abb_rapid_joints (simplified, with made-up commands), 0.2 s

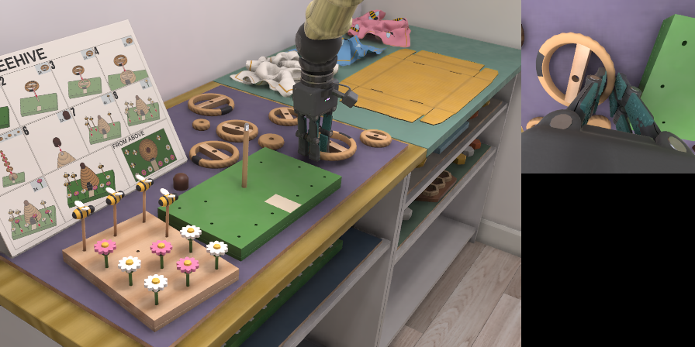R joints 136 -10 -32 114 43 -38 -31, 640 -429 803, -3 -6 -100, 39 92 -6, 17. Torso joints 494. Camera 350 752 1414, 28 -83 -49, -94 -35 5
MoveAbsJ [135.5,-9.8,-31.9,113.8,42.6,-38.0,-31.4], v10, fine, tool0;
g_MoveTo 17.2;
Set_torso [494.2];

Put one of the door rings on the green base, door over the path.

MoveAbsJ [137.7,-12.4,-34.3,113.2,41.8,-43.3,-22.7], v300, fine, tool0;
g_MoveTo 7.5;
